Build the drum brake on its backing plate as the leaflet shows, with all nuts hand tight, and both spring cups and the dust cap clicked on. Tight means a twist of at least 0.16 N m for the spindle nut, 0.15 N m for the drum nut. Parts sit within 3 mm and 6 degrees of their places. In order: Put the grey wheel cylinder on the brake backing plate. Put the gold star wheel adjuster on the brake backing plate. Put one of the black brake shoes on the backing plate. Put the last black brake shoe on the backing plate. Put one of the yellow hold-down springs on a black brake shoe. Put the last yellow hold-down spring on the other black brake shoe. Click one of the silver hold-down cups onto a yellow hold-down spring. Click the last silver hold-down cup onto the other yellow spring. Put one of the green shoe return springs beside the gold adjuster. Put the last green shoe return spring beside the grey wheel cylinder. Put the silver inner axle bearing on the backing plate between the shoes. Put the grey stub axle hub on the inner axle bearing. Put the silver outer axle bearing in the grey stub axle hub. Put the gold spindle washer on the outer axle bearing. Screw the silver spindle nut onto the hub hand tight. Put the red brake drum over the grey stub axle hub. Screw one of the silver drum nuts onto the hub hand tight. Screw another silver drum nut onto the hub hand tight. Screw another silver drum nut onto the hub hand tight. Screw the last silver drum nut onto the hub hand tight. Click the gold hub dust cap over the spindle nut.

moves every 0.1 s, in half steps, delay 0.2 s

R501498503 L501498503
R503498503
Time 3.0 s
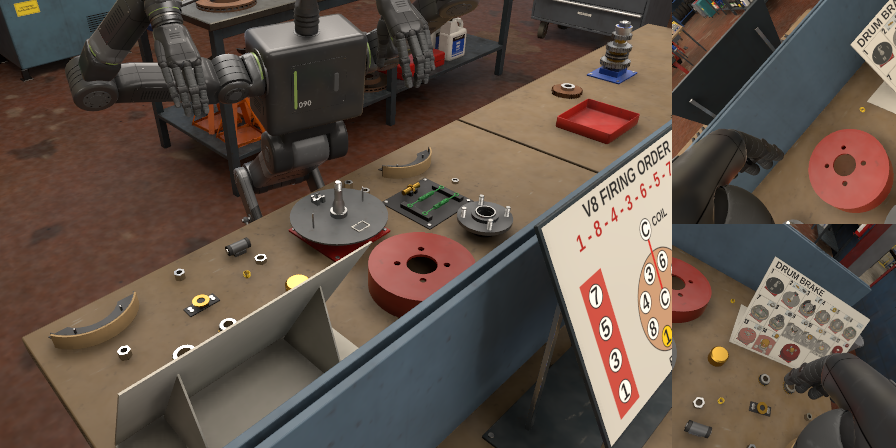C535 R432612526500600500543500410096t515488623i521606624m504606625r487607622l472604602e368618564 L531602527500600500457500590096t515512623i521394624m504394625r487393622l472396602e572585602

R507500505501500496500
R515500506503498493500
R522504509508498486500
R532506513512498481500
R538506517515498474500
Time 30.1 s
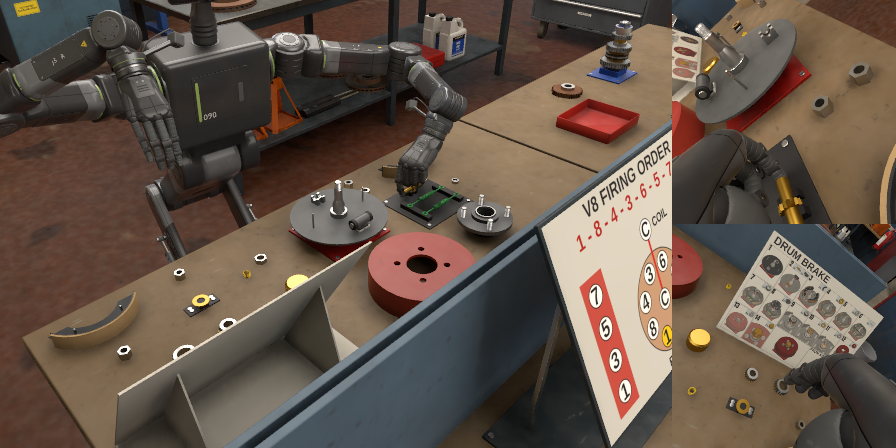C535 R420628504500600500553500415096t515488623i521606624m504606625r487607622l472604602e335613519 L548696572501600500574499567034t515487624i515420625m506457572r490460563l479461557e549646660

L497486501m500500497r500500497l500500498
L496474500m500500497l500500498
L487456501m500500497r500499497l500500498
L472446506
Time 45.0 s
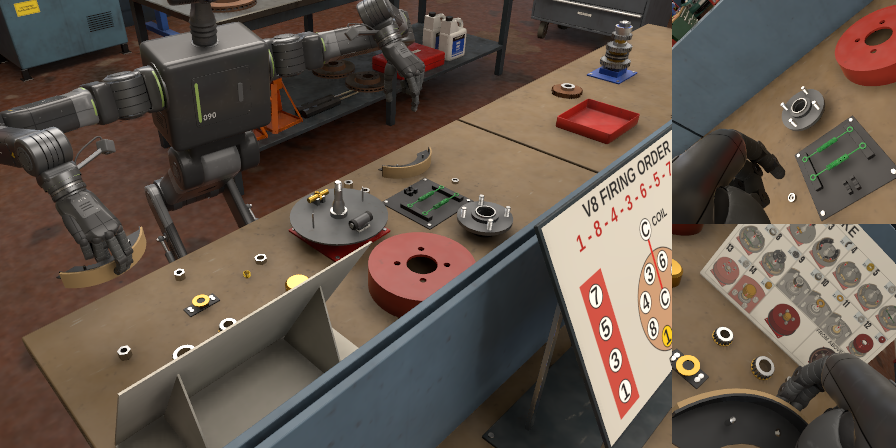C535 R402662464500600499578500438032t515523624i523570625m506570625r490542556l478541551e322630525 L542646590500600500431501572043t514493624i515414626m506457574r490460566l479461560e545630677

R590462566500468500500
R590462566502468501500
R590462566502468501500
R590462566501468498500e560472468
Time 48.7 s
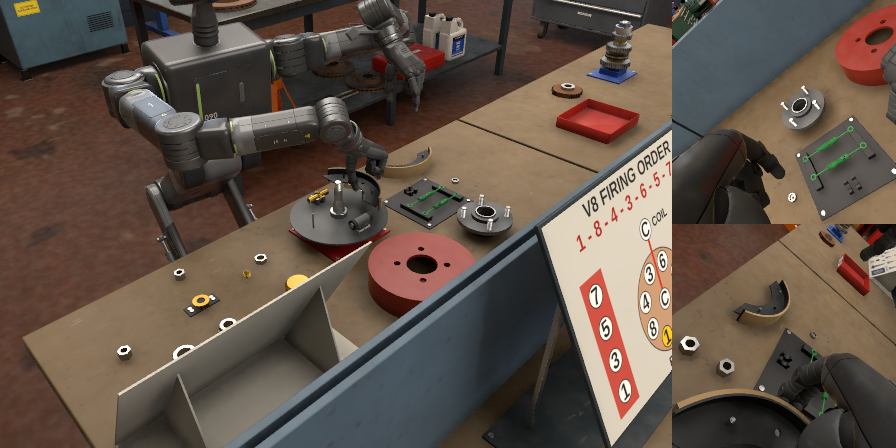C535 R517675546500600499574501567032t515523624i523571625m506570625r490542556l478541551e424633520 L542646590500600499431500572043t514493624i515414626m506457574r490460566l479461560e546630677

R497498503499500497500
R495500502497500497500
R496504500497500497500
R497506501
R497510501
R497510501
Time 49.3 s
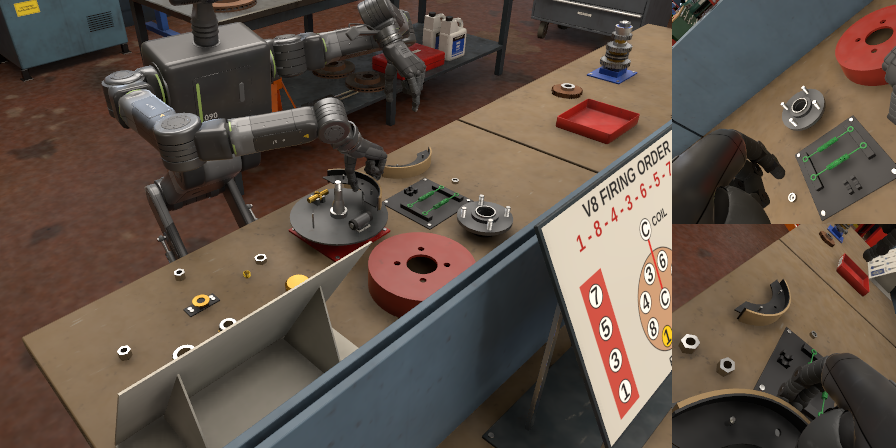C535 R516676546501600498574500567032t515523624i523571625m506570625r490542556l478541551e423633519 L542646590500600499431500572043t514493624i515414626m506457574r490460566l479461560e546630677

R497508501
R497508501
R496508500
hold
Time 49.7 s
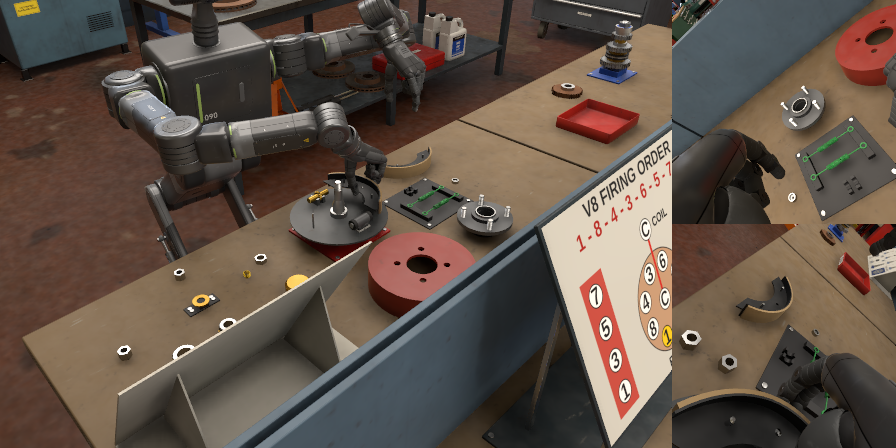C535 R517679546502600498574500567032t515523624i523571625m506570625r490542556l478541551e423635519 L542646590500600499431500572043t514493624i515414626m506457574r490460566l479461560e546630677

Rt502527492m499485494r500501499l500501500
R497496501
hold
hold
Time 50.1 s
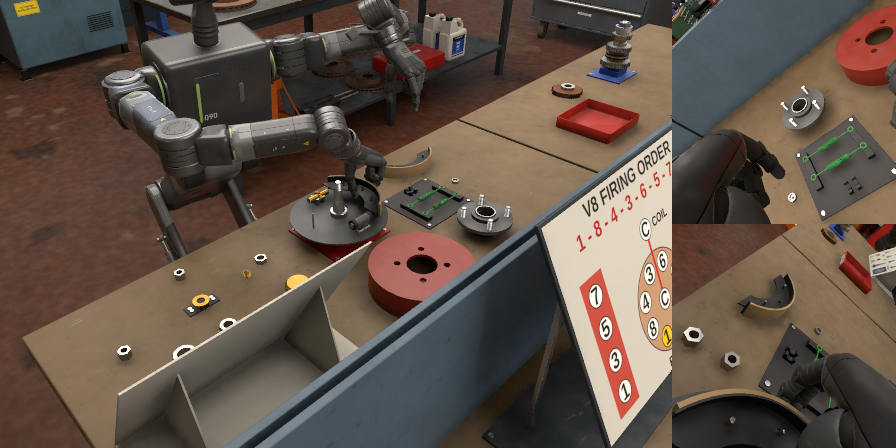C535 R516680546502600498574500567032t515523624i523570625m506570625r490542556l478542551e423636519 L542646590500600499431500572043t514493624i515414626m506457574r490460566l479461560e546630677

R497496501498500499500
R500498500
R500502500
R498506499
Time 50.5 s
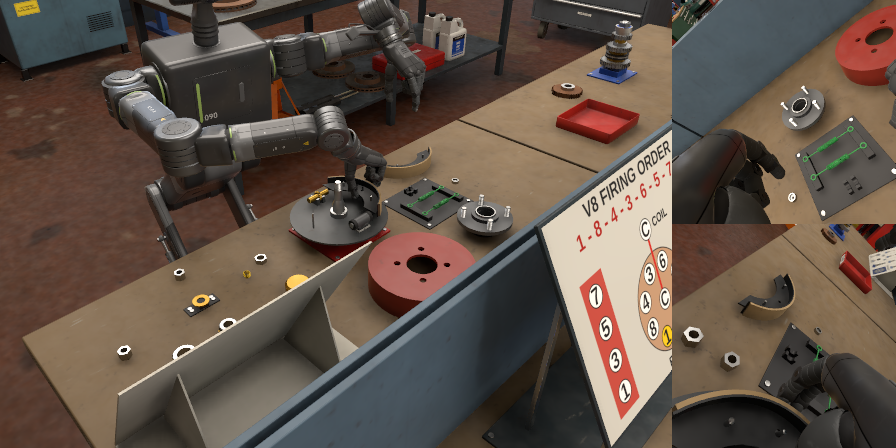C535 R517680546502600498574500567032t515523624i523570625m506570625r490543556l478542551e423636519 L542646590500600499431500572043t514493624i515414626m506457574r490460566l479461560e546630677

R496508500
R496508500
R497508501
R497506501
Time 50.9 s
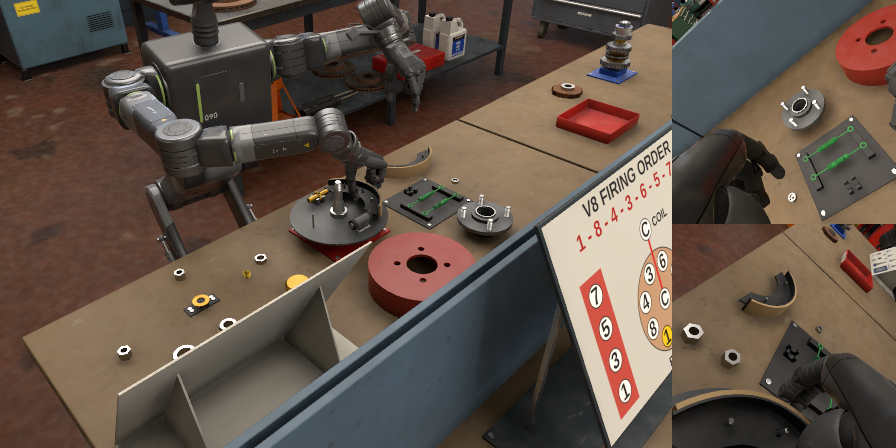C535 R517682546502600497574500567032t515523624i523570625m506570625r490543556l478542551e423636519 L542646590500600499431500572043t514493624i515414626m506457574r490460566l479461560e546630677

hold
hold
R497502501t501515497i499493499m500493498
Rt501500500i500499500m500499500
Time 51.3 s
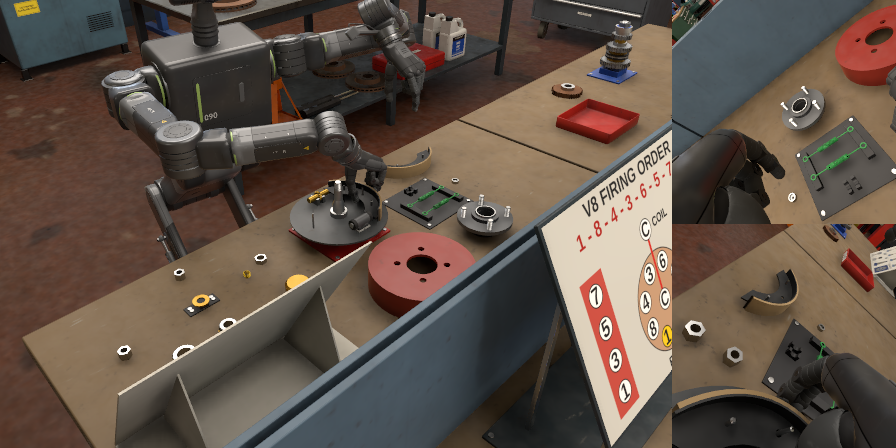C535 R517683546502600497574500567033t515522624i523570625m506570625r490543556l478542551e423637519 L542646590500600499431500572043t514493624i515414626m506457574r490460566l479461560e546630677

Rt500499500i500501500m500501500
Rt500499500i500502500m500502500
Rt500499500i500502500m500502500
Rt500498500i500503500m500503500
Rt500496500i500505500m500504500r500499504l501498502
Rt500497500i500503500l500499502
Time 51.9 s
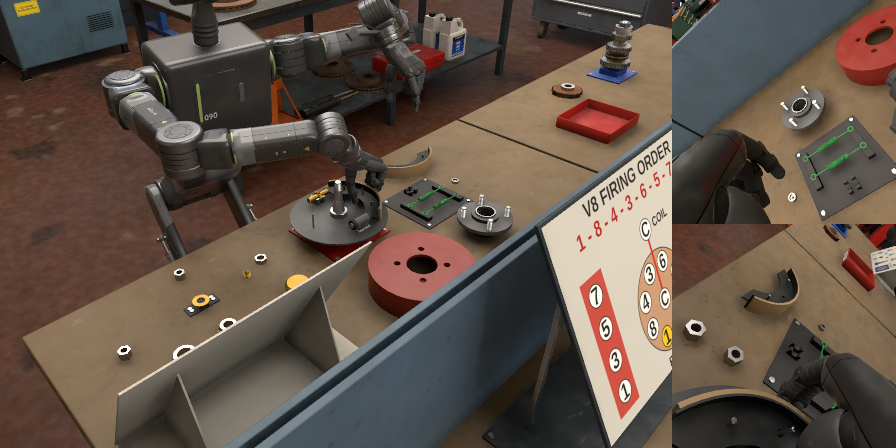C535 R517684546502600497574500567037t515520625i523572625m506572625r490543556l478542551e423638519 L542646590500600500431500572043t514493624i515414626m506457574r490460566l479461560e546630677

Rr500498507l500499504
Rr500499504l500499503
R498494499l501498504
R498486499t500501500m501500500r500500502l501498503
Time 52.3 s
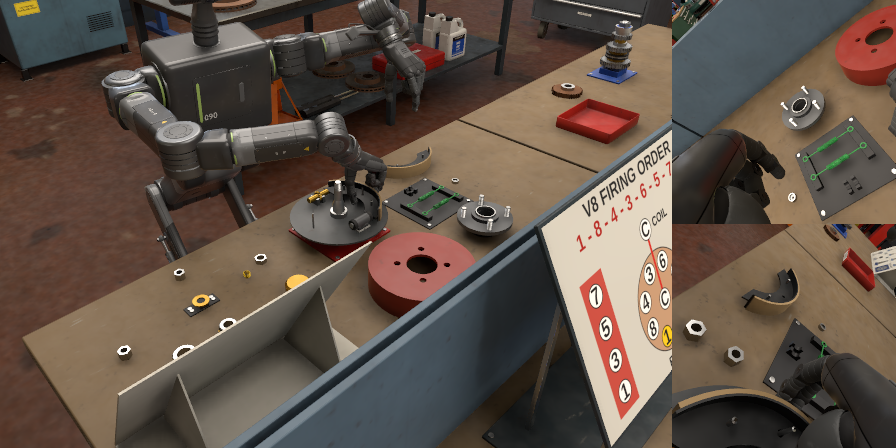C535 R517684546502600497574500567044t515517625i523576625m506576625r490541560l478541553e423638519 L542646590500600499431500572043t514493624i515414626m506457574r490460566l479461560e546630677

R497476501l501499504e506480502
R497466501r500500502l500500502
R497460501r500500502
R497462501
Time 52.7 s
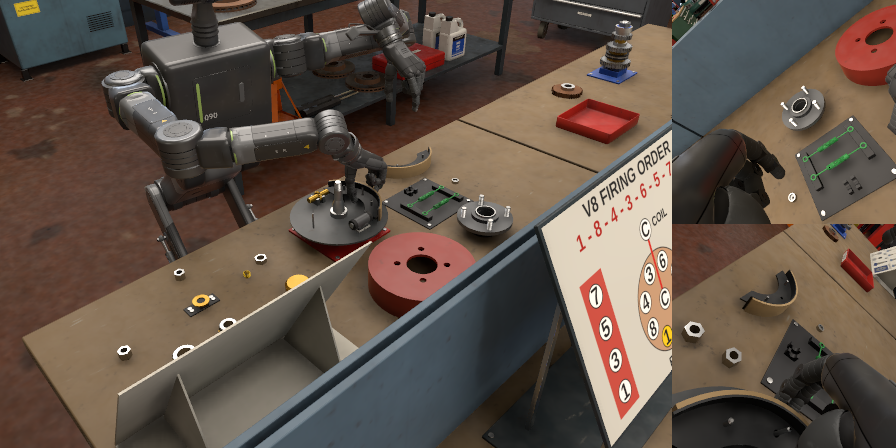C535 R517682546502600497574501567044t515517625i523576625m506576625r490541564l479538558e423636519 L542646590500600499431500572043t514493624i515414626m506457574r490460566l479461560e546630677

R497472501
R496484500l501500501
hold
hold
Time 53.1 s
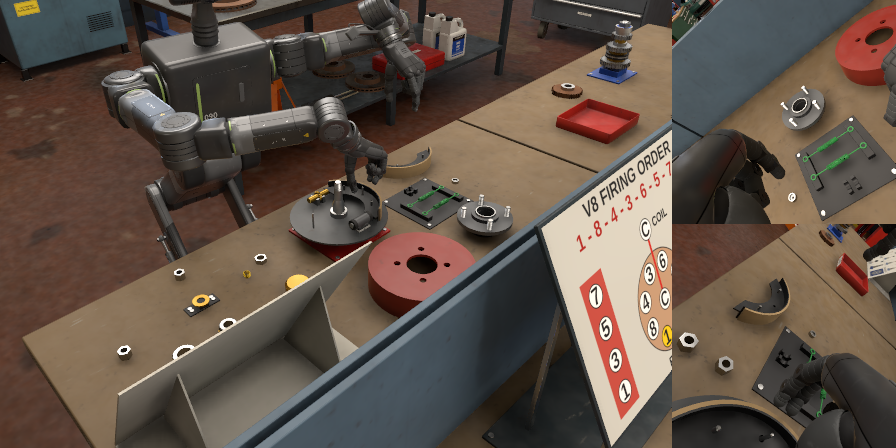C535 R517675546502600497574501567044t515517625i523576625m507576625r490541566l478539559e423632519 L542646590500600499431500572043t514493624i515414626m506457574r490460566l479461560e546630677

hold
Lt501500500i501499500m500500501
Lt501504501i502494501m499499512
Lt500511501i505489501m499489532
Lt500516499i506484499m499461546
Lt500514498i507488498m501441536
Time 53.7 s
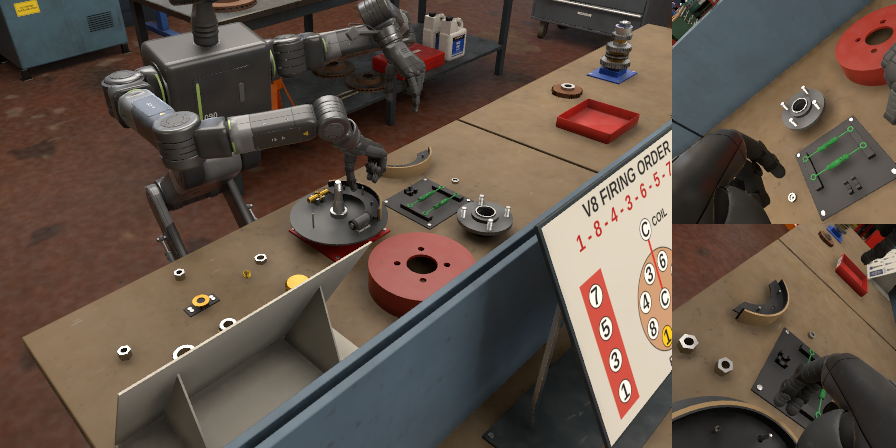C535 R517675546502600497574500567044t515517625i523576625m507576625r490541566l479539560e423632519 L542646590500600499431500572045t515494624i516411626m506457578r490460566l479461560e546630677

Li504493498m501456517
Lm501475501
Lm501490500
Lm500494500
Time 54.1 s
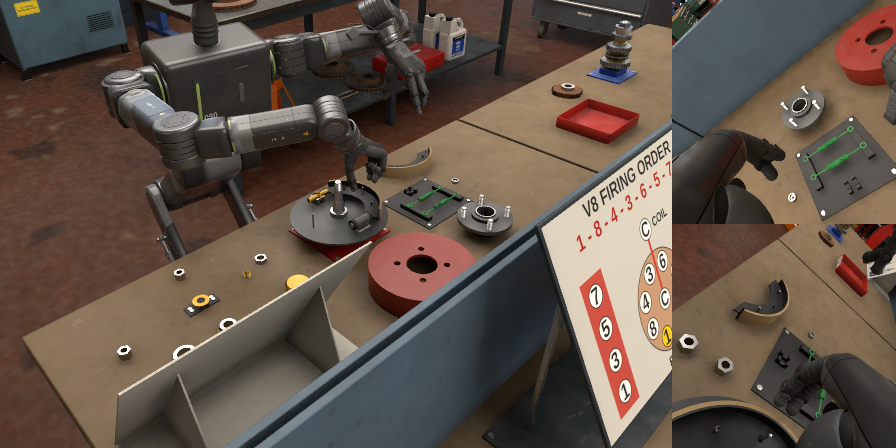C535 R517675546502600497574500567044t515517625i523576625m507576625r490541566l479539560e423632519 L542646590500600499431500572093t515511624i523395625m506410626r490460566l479461560e546630677

Lm500497500
R497496501 L497500501t500493501i500501500m500502499
R494476500500502500500 L504516506500502500500t500488501i500507500m500508499
R485454500500506500500 L510536513500504500500t500485501i500510500m500512500
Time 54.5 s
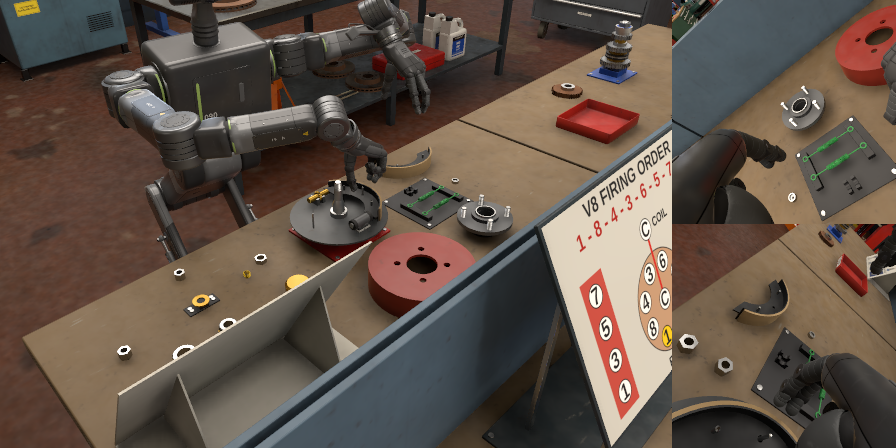C535 R517675546502600497574500567044t515517625i523576625m507576625r490541566l479539560e423632519 L542646590500600499431500572096t515512623i523397625m506394625r490460566l479461560e546630677

R458442498500516500500 L520562521501508498500t500487500i501508499m500513500
R429448495500528500500e427454462 L527580524501510498500t500487500i501509499m500513500
R409458492501538498500e403450457 L530594527500510500500t500493500i500511500m500512500
R402472491503540499500e398452464 L530596527500512500500t500495500i500502500m500501500
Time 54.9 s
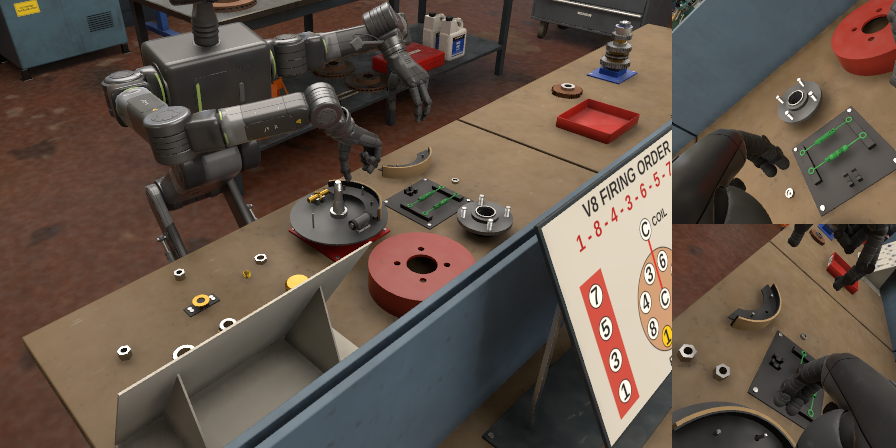C535 R512667546502600497579501562044t515517625i523576625m507576625r490541566l479539560e420628517 L546655593500600500434500575071t515495624i524408625m506408625r490460566l479461560e543632683

R402478493502540501500e402462471 L530596527498512499500t500487499i499504500m500504500r500500499l500500498
R402482493502540501500e400462480 L529594524498510499500t500498500i500504500m500504500r500500501l500501500
R403480494502540501500 L520576519498506499500t500493500i500506500m500506500r500500499l500500499
R404478492502540501500 L511554511500504500500t500505500i500502500m500502500r500500501l500500501
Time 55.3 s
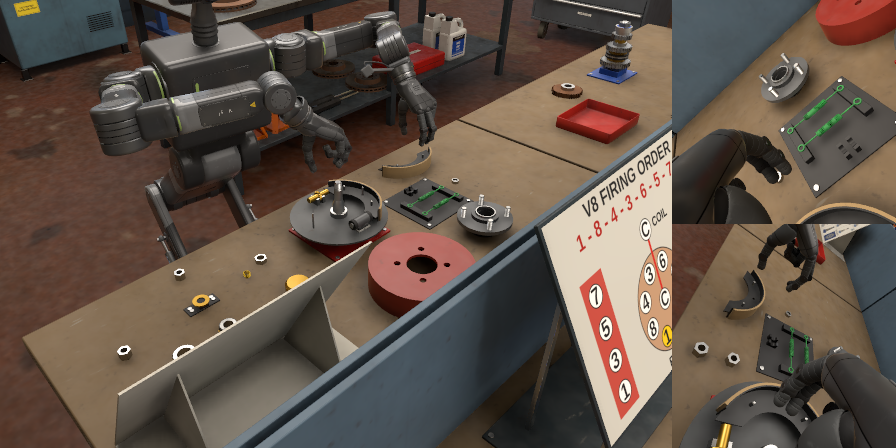C535 R493661544502600497592500538044t515517625i523576625m507576625r490541566l479539560e400619509 L552675598500600500440500580052t515483624i523416625m506416625r490460565l479461559e536634695

R402482493502540501500 L502528505t500504500
R402480491502540501500
R406482488502540501500 L498498499
R410482483502540501500e411480514
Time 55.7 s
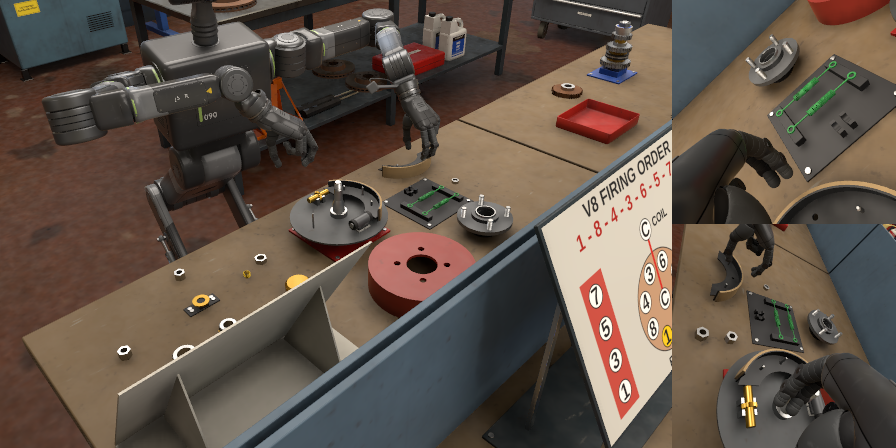C535 R474658543502600498599499511044t515517625i523576625m507576625r490541566l479539560e380613507 L555685600500600500442500582052t515486624i523419625m506419625r490460566l478461560e534634698

R418482474500540500500
R422482463501540503500
R429482452501540503500
R434482444502540501500
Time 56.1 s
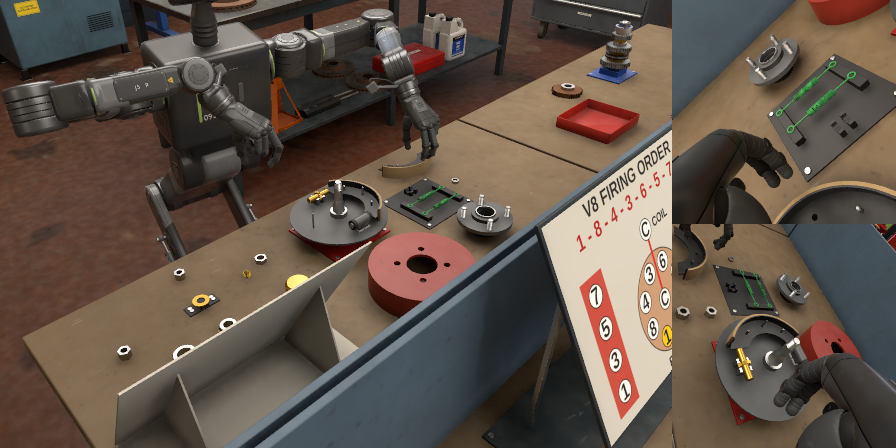C535 R457654538502600498599498483044t515517625i523576625m507576625r490541566l479539560e361609510 L554685600500600500442500582053t515487624i523419625m506419625r490460566l478461560e534634698

R438484439500540500500
R438484439500540500500
R438484439499540502500e446506522
R439484437501540503500e452506522
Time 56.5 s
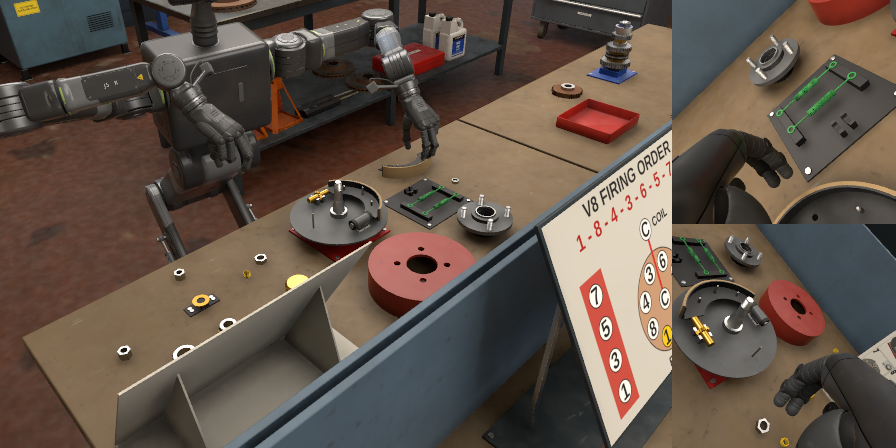C535 R444651527501600499590498457044t515517625i523576625m507576625r490541566l479539560e347611513 L554685600500600500442500581053t515487624i523419625m506419625r490460566l478461560e534634698

R439484437502540501500e454508523
R438486439500540500500
R440482439499540502500 L498498499
R443486443499538502500
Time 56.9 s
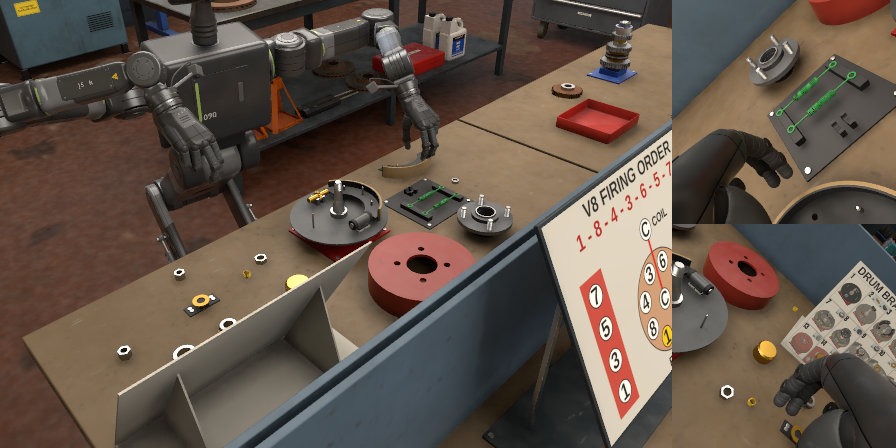C535 R432648515501600500575499433044t515517625i523576625m507576625r490541566l479539560e337613518 L554685600500600500442500581053t515487624i523419625m506419625r490460566l478461560e534634698

R455488452500530500500
R467490465500522500500
R481494482499512502500
R492496493499506502500
